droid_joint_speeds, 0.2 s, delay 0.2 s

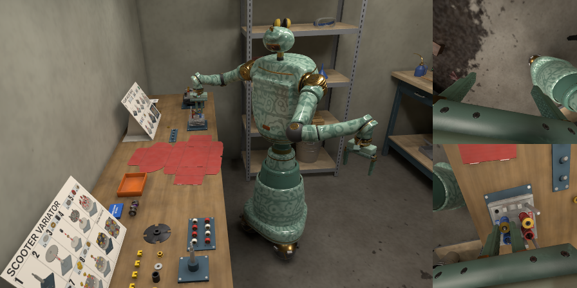R joints -13 66 25 125 121 -132 17, 318 -443 113, 2 1 -100, 82 -57 2, 19. L joints 69 14 95 120 65 132 0, 153 574 82, 0 0 -100, 0 -100 0, 110. Torso joints 349. Base. Camera 1354 1134 832, -53 -72 -46, -79 61 -4

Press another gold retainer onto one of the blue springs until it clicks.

[0.00, 0.02, 0.01, 0.00, 0.02, 0.00, 0.01, 1.00, -0.01, 0.00, 0.00, -0.01, 0.01, 0.00, 0.01, 0.00, 0.002, 0.000, 0.000, 0.00]
